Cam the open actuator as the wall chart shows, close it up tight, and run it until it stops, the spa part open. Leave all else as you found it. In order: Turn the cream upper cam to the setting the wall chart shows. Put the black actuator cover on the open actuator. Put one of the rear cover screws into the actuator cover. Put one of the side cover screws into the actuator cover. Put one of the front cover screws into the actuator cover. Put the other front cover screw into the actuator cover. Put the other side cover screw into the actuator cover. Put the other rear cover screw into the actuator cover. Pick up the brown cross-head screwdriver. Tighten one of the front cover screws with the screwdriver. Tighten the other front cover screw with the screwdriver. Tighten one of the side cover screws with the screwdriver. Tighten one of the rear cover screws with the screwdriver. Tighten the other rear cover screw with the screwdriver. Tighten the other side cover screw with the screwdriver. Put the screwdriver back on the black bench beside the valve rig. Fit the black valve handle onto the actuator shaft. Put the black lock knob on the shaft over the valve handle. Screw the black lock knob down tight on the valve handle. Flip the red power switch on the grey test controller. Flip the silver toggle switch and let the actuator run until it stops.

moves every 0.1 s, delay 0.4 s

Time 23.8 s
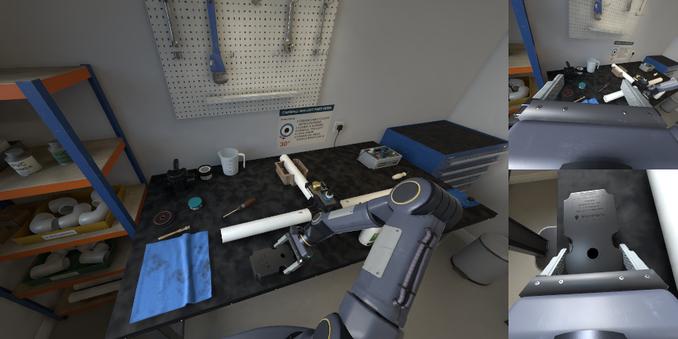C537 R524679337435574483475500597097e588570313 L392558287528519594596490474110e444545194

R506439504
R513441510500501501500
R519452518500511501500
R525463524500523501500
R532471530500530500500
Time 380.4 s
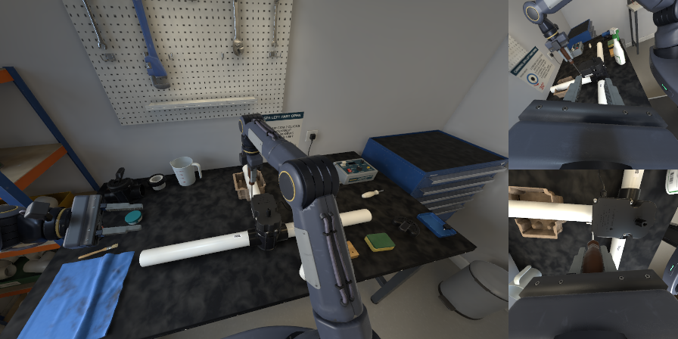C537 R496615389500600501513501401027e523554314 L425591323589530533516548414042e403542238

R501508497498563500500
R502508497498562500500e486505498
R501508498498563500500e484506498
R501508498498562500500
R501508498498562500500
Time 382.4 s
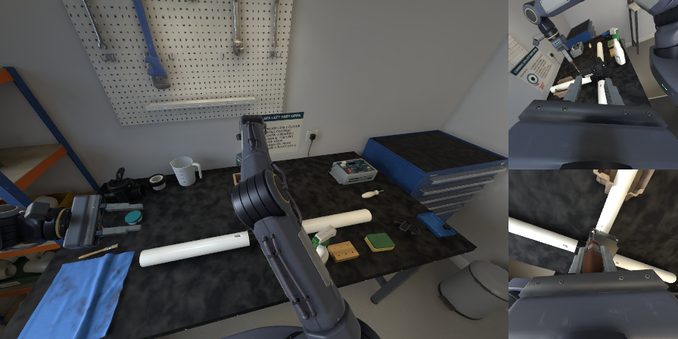C537 R496615389500600502586500551027e502561310 L425591323589530533516548414042e403542238

R501501499
R501496500499495500500
R501494500499474500500e503501504
R501495499500453500500e506498503
R501498498500443500500e508496502
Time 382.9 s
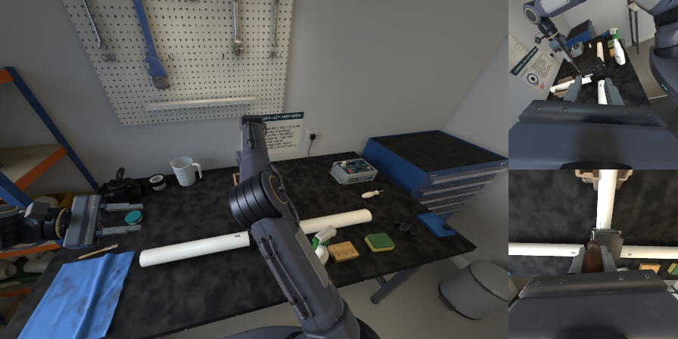C537 R496615388500600501595500531027e501562310 L425591323589530533516548414042e403542238

R501499499500440500500
R501499499500439500500
R501499499500438500500
R502499499500439501500
R502499499500440501500
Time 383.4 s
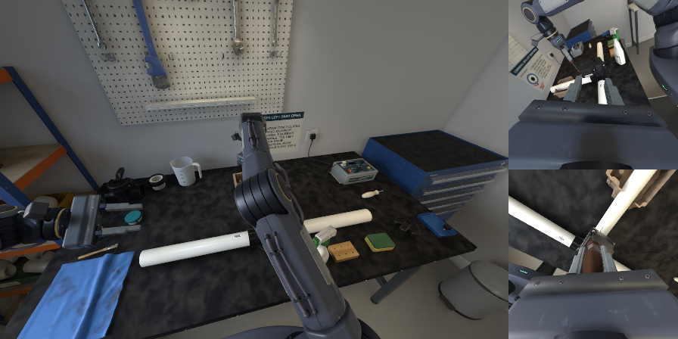C537 R496614388500600500556500583027e503561310 L425591323589530533516548414042e403542237

R502500499500440500500e507498502
R501499499500439500500
R501499499500439500500
R501499499500440500500
R501499499500440500500
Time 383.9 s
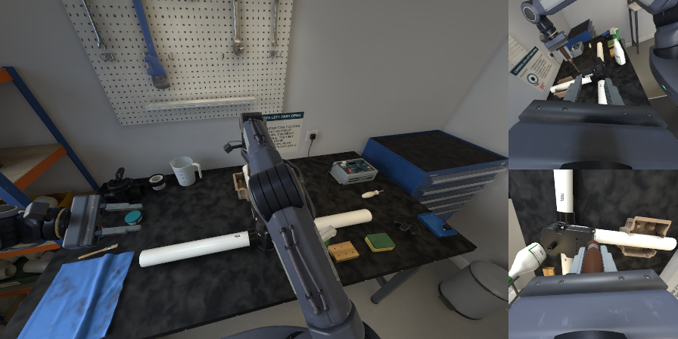C537 R496614388500600500442500581027e509558311 L425591323589530533516548414042e403542237

R502499499500440500500
R502499499500440500500e508499502
R502500499500439500500
R501500499500440500500
R501499499500438500500
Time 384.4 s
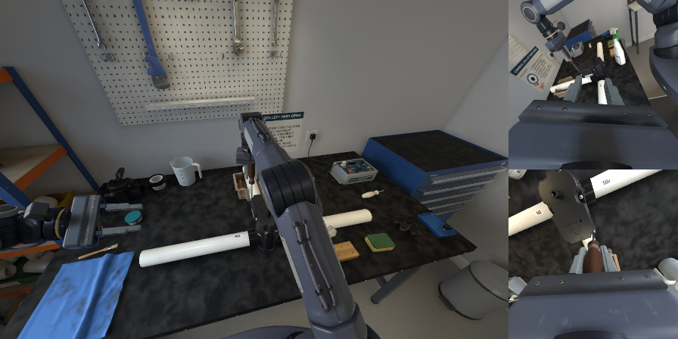C537 R496614388500600499400500496027e514556312 L425591323589530533516548414042e403542237

R501499499500438500500
R501499499500440501500
R501499499500440501500e507500503
R501499499500439500500
R500499499501440500500
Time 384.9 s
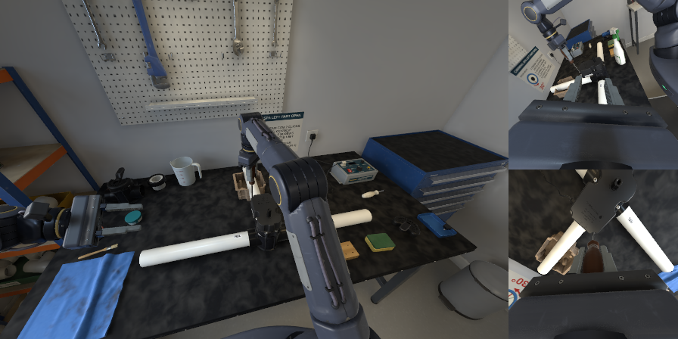C537 R497614388501600500459500409027e519555313 L425591323589530533516548414042e403542237

R501499499500439500500
R501499499500438500500
R501500499500438500500
R501499499500440501500
R501499499500444500500
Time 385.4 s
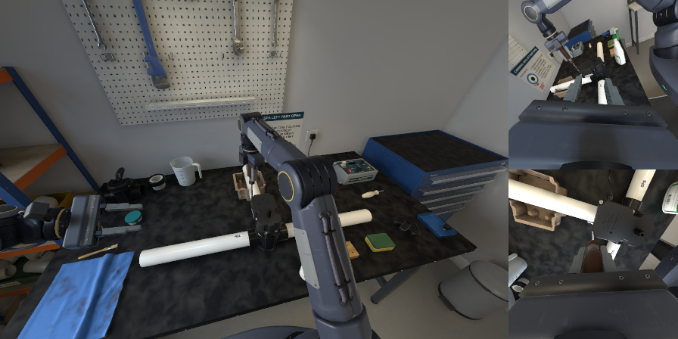C537 R496614388500600500562500421027e524555315 L425591323589530533516548414042e403542237

R501499499500464500500
R501499499500486500500
R501499499
hold
R501500499
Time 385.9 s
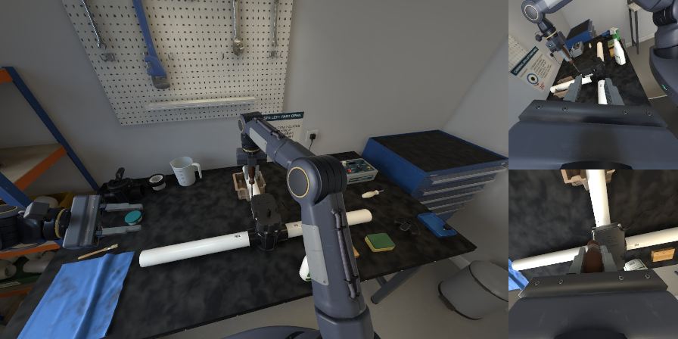C537 R496614388500600500598500518027e530556317 L425591323589530533516548414042e403542237

R501504499
R501508498500504501500e497500498
R501509498500524501500
R501508498500547500500
R500509499500560500500
R501509499499562500500
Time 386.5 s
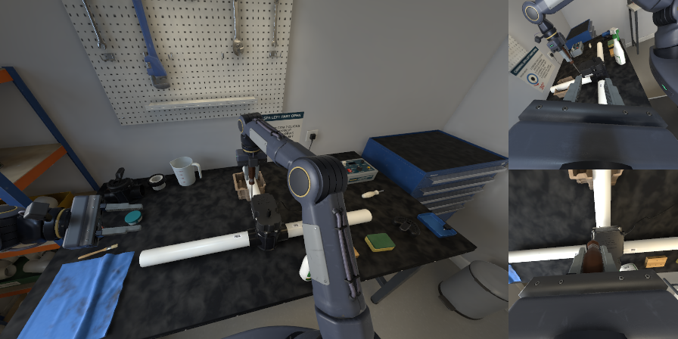C537 R496615389500600500598500519027e530556317 L425591323589530533516548414042e403542237

R501509499499563500500
R501509499499563500500
R501509498499562500500e486500496
R502509498499564500500
R502509498499562500500
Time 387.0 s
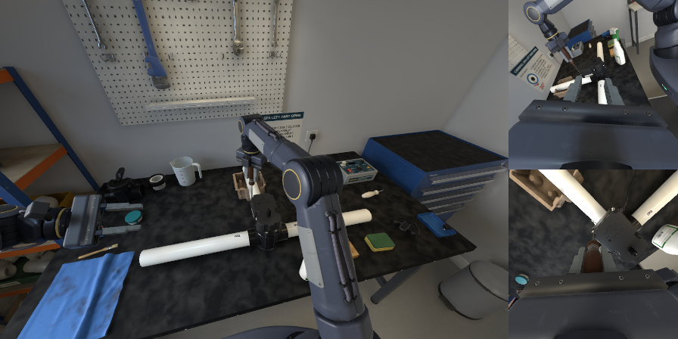C537 R496615389500600501578501437027e526555316 L425591323589530533516548414042e403542238

R502509498499563500500
R502509498498563500500
R501509498498563500500
R501509498498563500500e484506499
R501509497498562500500
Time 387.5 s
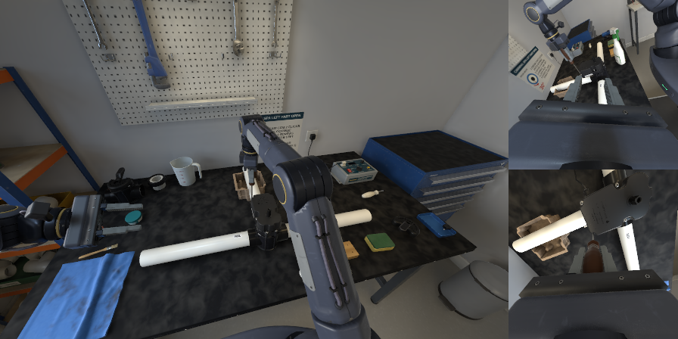C537 R496616389500600502479502402027e521554313 L425591323589530533516548414042e403542238

R501509497498562500500
R501509497498564500500
R502509498498563500500
R502509498498562500500
R501509498498562500500e485508499
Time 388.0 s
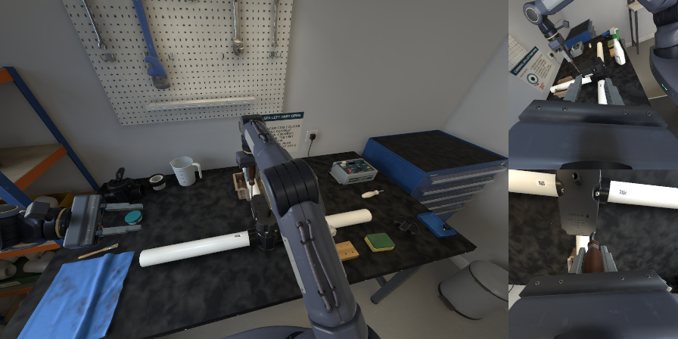C537 R496616389500600501401500486027e514556312 L425591323589530533516548414042e403542238

R501509497498564500500e484508499
R501509497498563500500e485508499
R501509497498563500500
R501509497498563500500
R501509498498563500500
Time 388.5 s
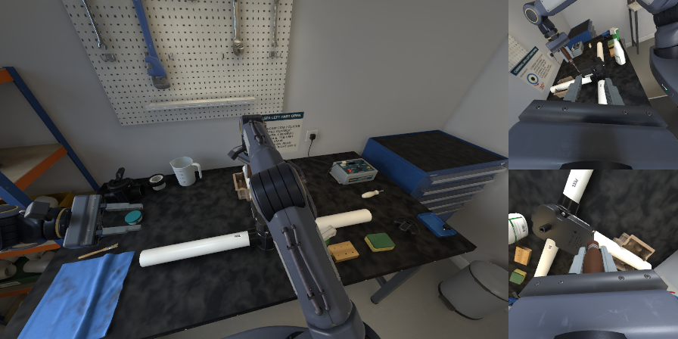C537 R496616389500600501442499582027e508558311 L425591323589530533516548414042e403542238

R501509498498563500500
R501509498498563500500e486511501
R501509498498564501500e486511500
R501509498498560501500e487511500
R501509498498538500500e492508501
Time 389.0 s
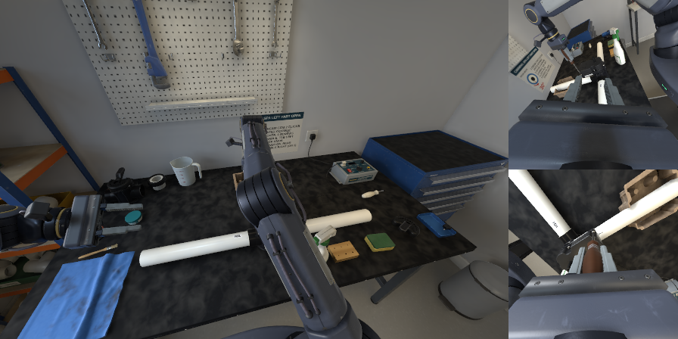C537 R496616389499600501537499593027e504560310 L425591323589530533516548414042e403542238

R500509498498515500500
R501509498499504500500
hold
hold
R501502499
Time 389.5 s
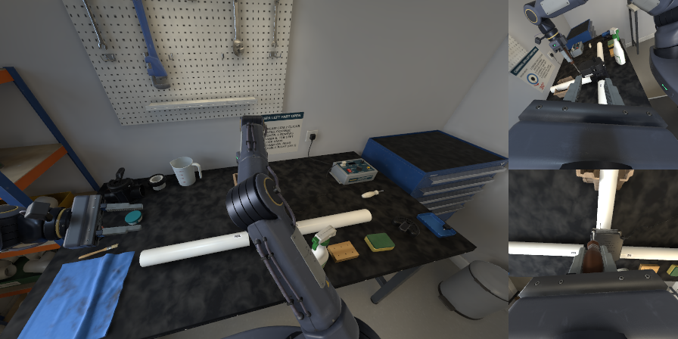C537 R496616389499600502595500530027e499563310 L425591323589530533516548414042e403542238

R500496500498496500500
R500495500499475500500
R501496498500453500500
R501498498500441501500
R501498499500439501500e509496502
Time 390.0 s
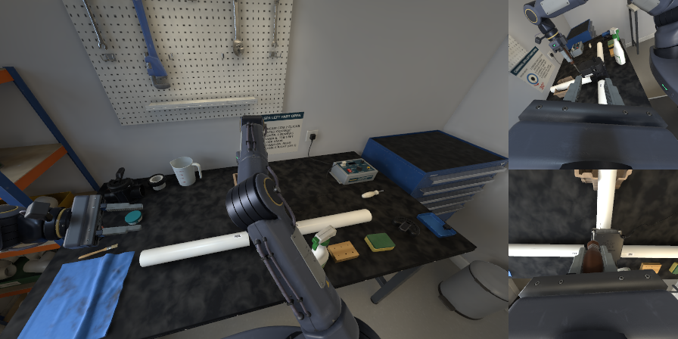C537 R496616388499600501595500530027e499563309 L425591323589530533516548414042e403542238

R501499499500440500500
R502499499501440500500
R502499499500438500500
R502499498500440500500
R501499499500440500500
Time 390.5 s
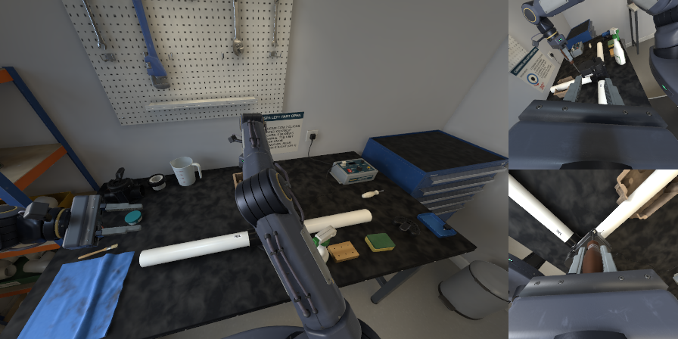C537 R496615388499600500538501593027e503561310 L425591323589530533516548414042e403542237

R501500499500439500500e507499503
R502500499500439500500
R502499499500438500500
R501499499500439500500
R501499499500439500500
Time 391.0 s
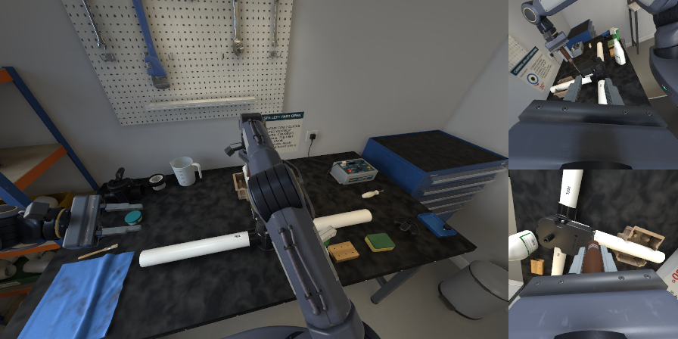C537 R496615388500600499435501576027e508558311 L425591323589530533516548414042e403542237

R502499499500440500500e508499503
R501499499500439500500
R501500499500440500500
R502499500500440500500
R501499499500439500500
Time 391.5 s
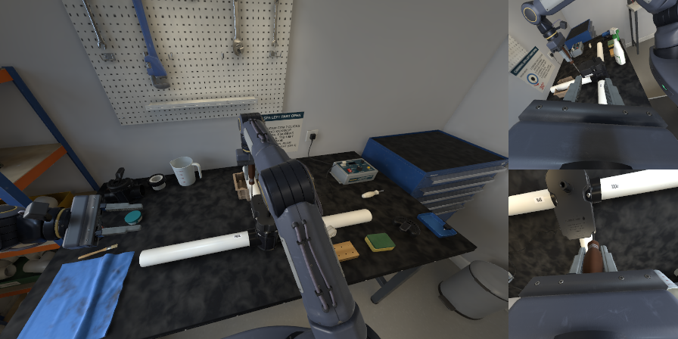C537 R496615388501600499403501474027e514556312 L425591323589530533516548414042e403542237

R501499499500438500500e508499503
R501499499500439500500
R501499499500439500500
R501500499500439500500
R501500499500439500500
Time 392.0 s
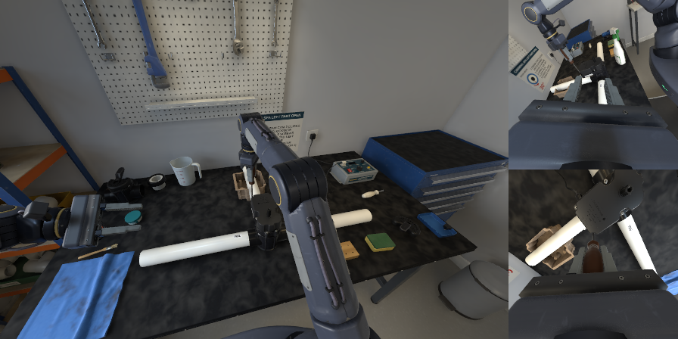C537 R496614388501600500478500402027e519555313 L425591323589530533516548414042e403542237

R501499499500439501500e508500503
R500498499500440501500
R501499499501439500500
R501499499501442500500
R501499499500464500500
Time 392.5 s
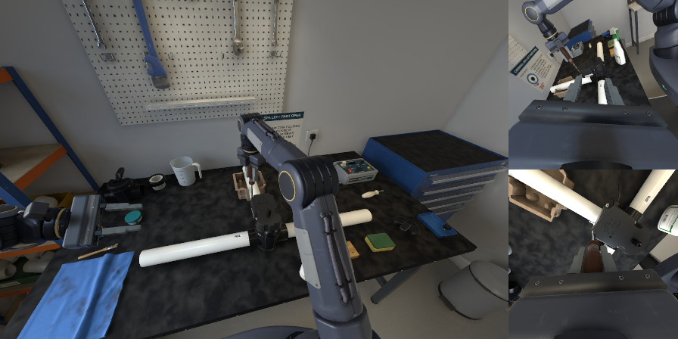C537 R496615388501600501578500437027e524555315 L425591323589530533516548414042e403542237

R501499499500486500500
hold
hold
R501503499
R501507499499504500500
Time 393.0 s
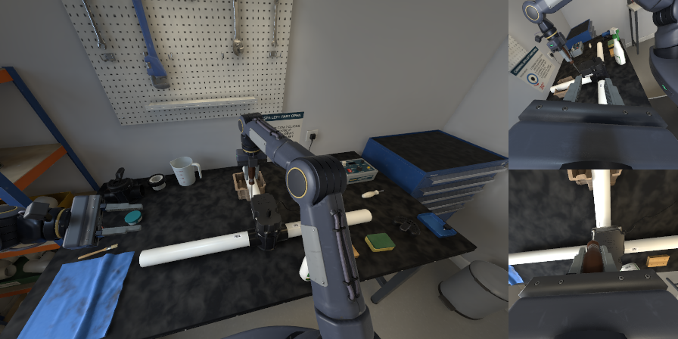C537 R496615388500600501598500519027e528555316 L425591323589530533516548414042e403542237

R502508499499525501500
R501508499499547501500
R501508499499560500500
R500508499499562500500e486501496
R501508498499563500500
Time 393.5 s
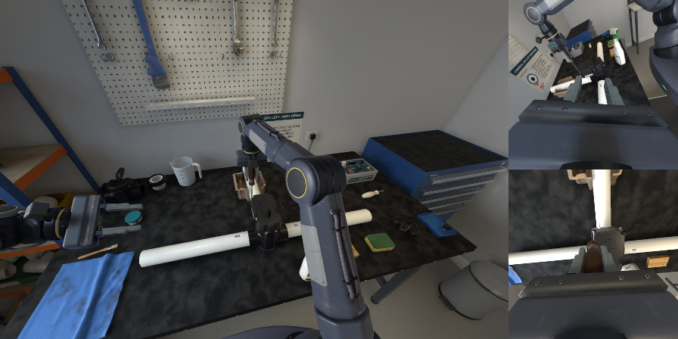C537 R496616389500600501599500515027e528555316 L425591323589530533516548414042e403542237

R501508498499562500500
R501508498499562500500
R501508498499564500500
R501508498499563500500
R501508498499563500500e484503497
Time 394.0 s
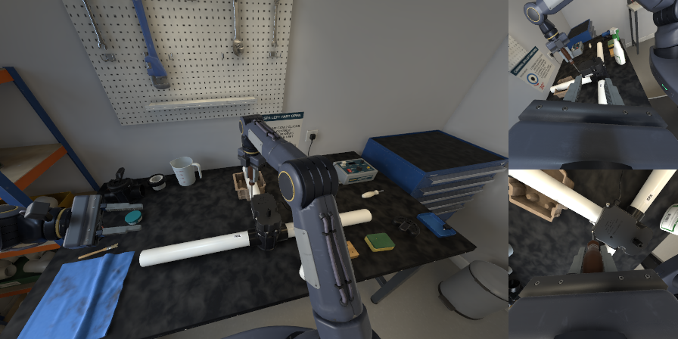C537 R496616389499600501562501422027e524555315 L425591323589530533516548414042e403542238

R501508498499564500500
R501508498499563500500
R501508498499562500500
R502508498499563500500
R501508498499563500500e485506499
